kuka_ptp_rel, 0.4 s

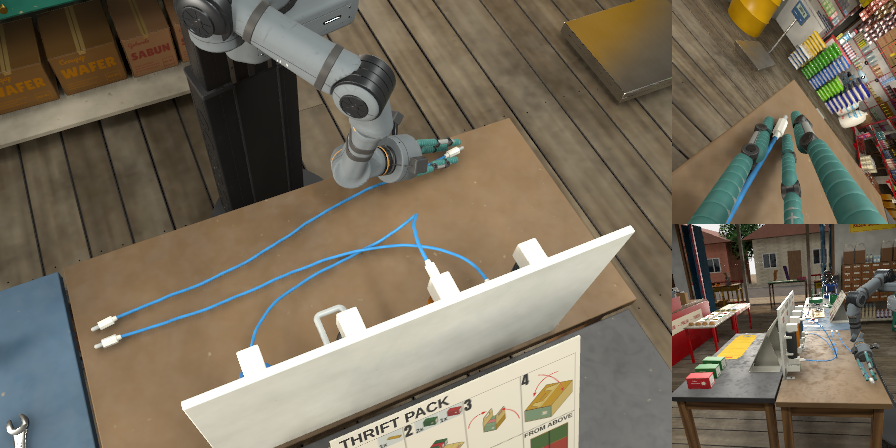R joints 53 -87 101 92 -24 -87 104, 378 289 24, 4 91 -42, 0 42 91, 32. Torso joints 914. Base. Camera 987 -415 1201, -42 28 -86, 53 85 1

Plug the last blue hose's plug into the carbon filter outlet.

PTP_REL {A1 -0.20, A2 0.22, A3 0.29, A4 -0.44, A5 -0.09, A6 0.11, A7 0.07}
GRIP(0.0)
